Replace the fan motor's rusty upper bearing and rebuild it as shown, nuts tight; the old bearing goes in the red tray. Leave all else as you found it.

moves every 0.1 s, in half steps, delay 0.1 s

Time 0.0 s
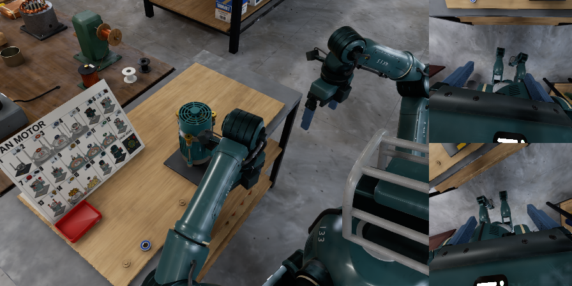C549 R572650403501600500575499566110e637630419 L514658348500600499576501565110e485638288

hold
R500496500 L500496500
R500486500e500486500 L500486500e500486500
R500474500e500472500 L500474500e500472500
R500462500e500462500 L500462500e500462500
R500452500e499458498 L500452500e501458502
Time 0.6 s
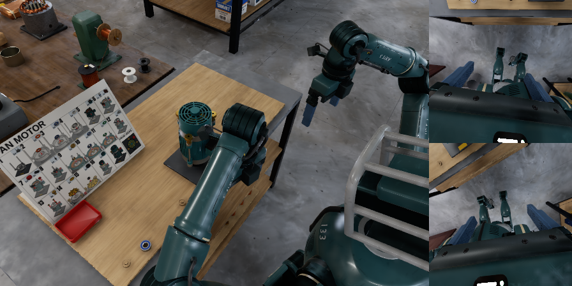C549 R572646403501600500575499566110e637627419 L514654348500600499576501565110e485635288

R500448500e497456497 L500448500e503454503
R500454500e499458498 L500454500e501458502
R500460500e500460500 L500460500e500460500
R500460500e500460500 L500460500e500460500
R500460500e500460500 L500460500e500460500
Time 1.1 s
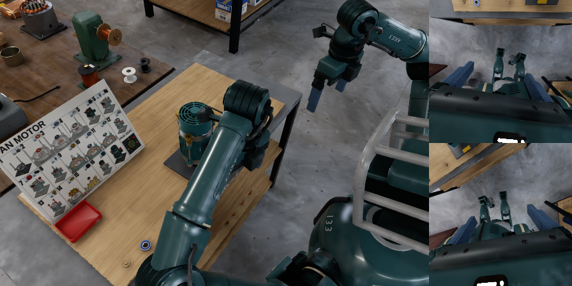C549 R572632403501600500575499566110e636613419 L514640348500600499576501565110e486621288

R500462500e500460500 L500462500e500460500
R500462500e501460502 L500462500e500460500
R500460500e500458500 L500460500e500458500
R500458500e500458500 L500458500e500458500
R500460500e500460500 L500460500e500460500
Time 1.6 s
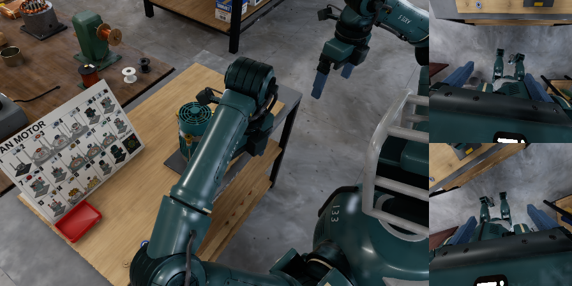C549 R572622403501600500575499566110e636604419 L514631348500600499576501565110e486612288

R500462500e500460500 L500462500e500460500
R500464500e501462502 L500464500e499462498
R500470500e503462503 L500470500e496464498
R500482500e504474505 L500482500e496474498
hold
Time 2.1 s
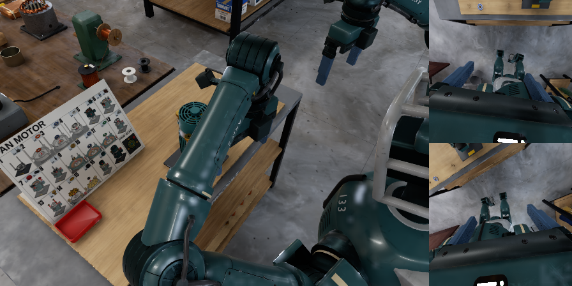C549 R572613403501600500575499566110e637593419 L514621348500600499576501565110e485601288

hold
R500498500
hold
hold
B502499502
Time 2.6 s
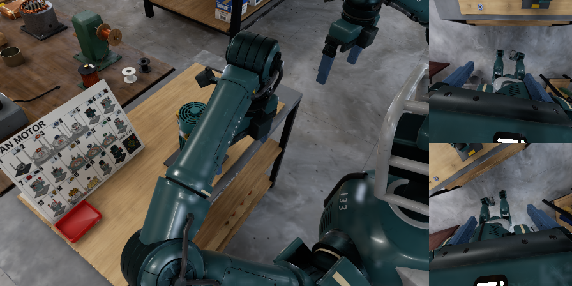C549 R573613403501600500575499566110e637593419 L514621348500600499576501565110e485601287

B510496508
B523490517
B536485526
B547481534
B554478539
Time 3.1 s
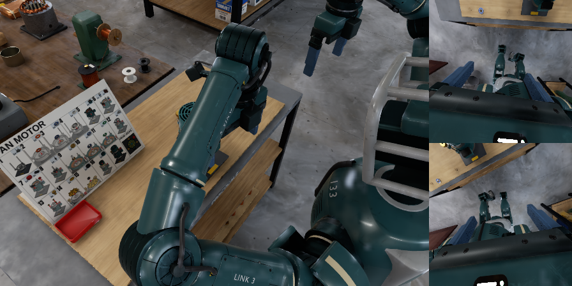C549 R562613415501600500570499571110e624592436 L507621356500600499571501571110e483601294

B556477541
B555478541
B550480537
B542484531
B530488523
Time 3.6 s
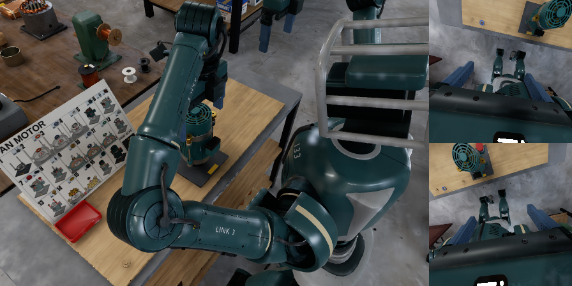C549 R537613438501600500560500580110e596593467 L492621371500600499560501580110e477601306

L503498496 B517493513
hold
hold
hold
hold
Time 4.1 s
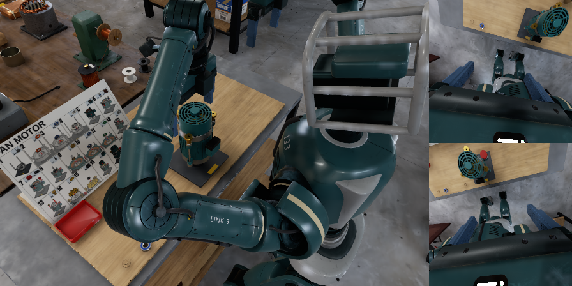C549 R534612440501600500558499582110e592593471 L490621372500600499558501581110e476601308

hold
hold
hold
E499501
E494517
E483545
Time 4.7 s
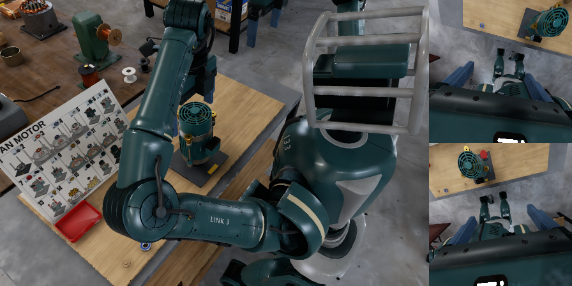C549 R533613440501600500558499582110e592593471 L489621373500600499558501581110e476601307

E472574
E466590
E468584
E478558
hold
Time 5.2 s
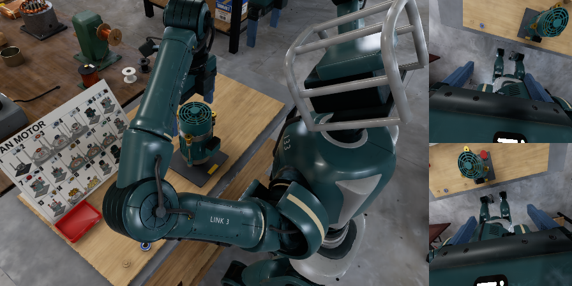C549 R533613440501600500558499582110e592593471 L489621373500600499558501581110e476601307

hold
hold
hold
hold
hold
R476522497500500500460 L483524504500500500460e500502490
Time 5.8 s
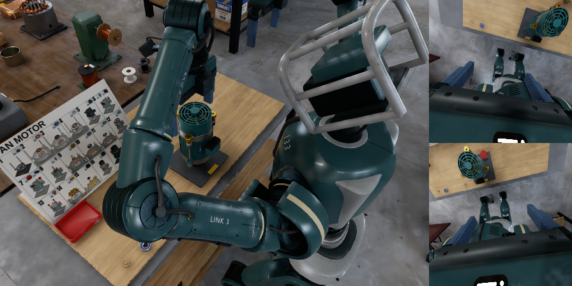C549 R533613440501600500558499582110e592593471 L489621373500600499558501581110e476601307

R449546494500500500460 L467550512500500500460e495512486
R429564494500500500460 L452570515500500500460e485526489
R421570493500500500460 L446578517500500500460e477534495
R421572493500500500460 L444578518500500500460e473538497
R423572491501500502465 L444578518501500502460e474538499
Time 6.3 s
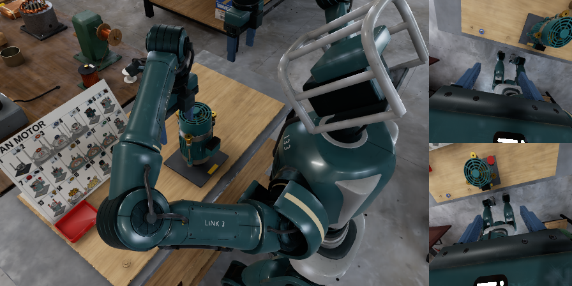C549 R516629438501600500558499582073e579596471 L477639376500600499558501581073e471607306

R421572493 L446580517501500502462e477536499
R421572493 L446580517e480534502
R421572493 L446580517e481534504
R424574493500502503500 L447578518e482534506
R437582494 L454566515e486528508
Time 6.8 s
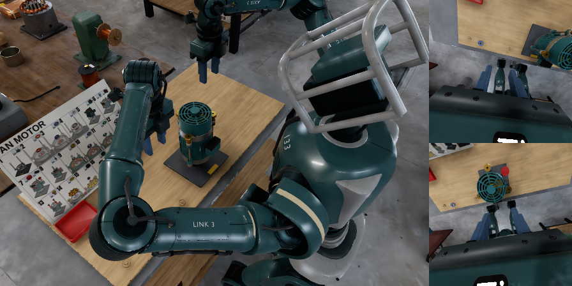C549 R495648436501600500558499581047e562602468 L463660381500600499558501581035e466617307

R450590496 L464550511e489522505
R469582498 L482526506e494512502
R484566499 L494508502e499504498
R496538498 L501500502e500500497
R500512500
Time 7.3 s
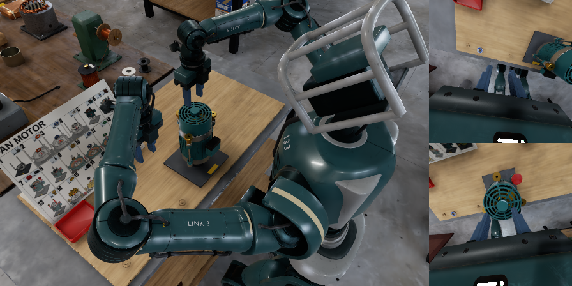C549 R487667435500600500559500581047e555610468 L458668382500600499558500581035e464620308

hold
hold
R503520505
R507540507
R506546505 L500500500
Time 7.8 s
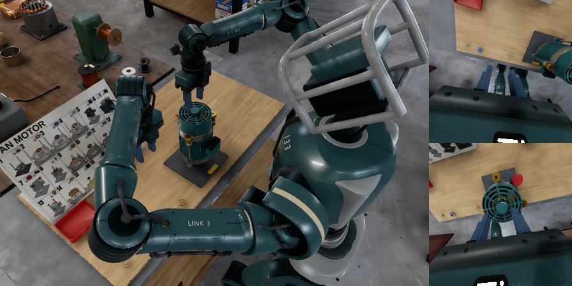C549 R488671436500600500558500581047e555612470 L458667382500600499558501581035e464620308

R502540503
R500532500
R500524500
R500514500
hold
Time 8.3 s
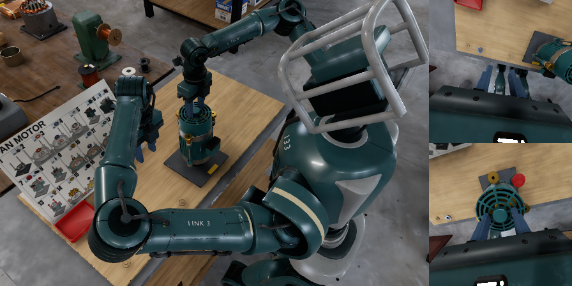C549 R488679436500600500559500581047e555615471 L458667382500600499558501581035e464620308

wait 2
R500500500500500500460
R500500500500500500460
R500500500500500500460
R500500500500500500462
hold
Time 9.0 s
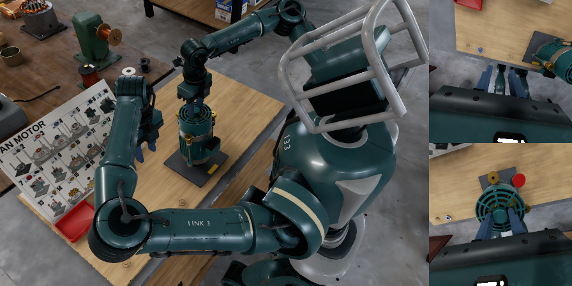C549 R488679436500600500559500581032e555615471 L458667382500600500558501581035e464620308

hold
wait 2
R501478502
R501456502
R500442500e507474490
R499442498e506474488 L503500505
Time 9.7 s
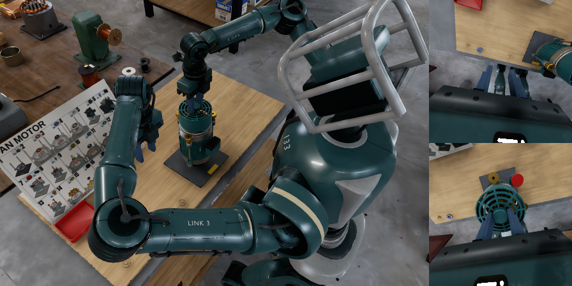C549 R489674437500600500559500581031e555614471 L458667383500600499558501581035e464620308

R501442502e507476490 L515504528
R505444511500502500500e514480495 L531508557
R522458541500506500500e532488514 L543510577500502500500
R538476574500508500500e553496536 L550512587
R548490591500510500500e563504546 L551512592
